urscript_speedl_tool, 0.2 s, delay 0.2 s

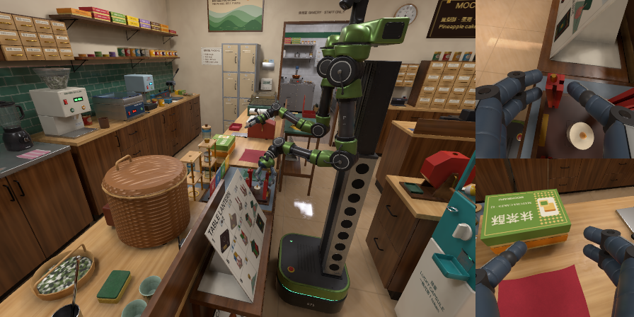R 89 472 1619, -74 53 42, 41 -14 90, 65, tips 0 -42 145, 12 41 146, -12 41 146. L 154 598 985, -9 64 -77, -99 5 16, 28, tips 0 23 145, 12 -22 146, -12 -22 146. Base. Camera 1611, 1 42 91, 100 -1 0

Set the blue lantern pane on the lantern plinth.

speedl(in_tool([0.000, 0.000, 0.000, 0.00, 0.00, 0.00]), a=5) # right
rq_move(122) # right
set_thumb([0.000, 0.000, 0.000]) # right
set_index([0.000, 0.000, 0.000]) # right
set_middle([0.000, 0.000, 0.000]) # right
speedl(in_tool([0.094, 0.015, -0.093, 0.02, -0.08, -0.03]), a=5) # left
rq_move(197) # left
set_thumb([0.000, 0.000, 0.000]) # left
set_index([0.000, 0.000, 0.000]) # left
set_middle([0.000, 0.000, 0.000]) # left
set_base([0.000, 0.000, 0.00])
